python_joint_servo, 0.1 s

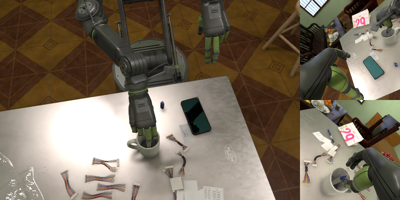R joints 88 6 -71 34 -127 58 -150, 759 -101 900, 14 1 -99, 99 2 14, 34, tips 15 22 124, 23 71 126, 6 71 125, -10 40 66, -21 39 60. L joints 98 26 -64 86 63 -99 51, 570 112 1047, 0 0 -100, -100 0 0, 96, tips 15 12 123, 23 -106 124, 6 -106 125, -10 -40 66, -21 -39 60. Torso joints 290. Camera 1113 -129 1689, -51 5 -86, 16 99 -4
right.servo_j([1.535, 0.107, -1.246, 0.600, -2.217, 1.012, -2.620])
right.gripper.move(0.034)
right.move_thumb(0.015, 0.022, 0.124)
right.move_index(0.023, 0.071, 0.126)
right.move_middle(0.006, 0.071, 0.125)
right.move_ring(-0.010, 0.040, 0.066)
right.move_little(-0.021, 0.039, 0.060)
left.servo_j([1.705, 0.453, -1.109, 1.498, 1.092, -1.735, 0.897])
left.gripper.move(0.096)
left.move_thumb(0.015, 0.012, 0.123)
left.move_index(0.023, -0.106, 0.124)
left.move_middle(0.006, -0.106, 0.125)
left.move_ring(-0.010, -0.040, 0.066)
left.move_little(-0.021, -0.039, 0.060)
torso.move(0.290)

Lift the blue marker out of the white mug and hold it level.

right.servo_j([1.529, 0.113, -1.250, 0.611, -2.224, 1.004, -2.611])
right.move_thumb(0.015, 0.022, 0.125)
left.move_middle(0.005, -0.106, 0.125)
left.move_little(-0.020, -0.038, 0.061)
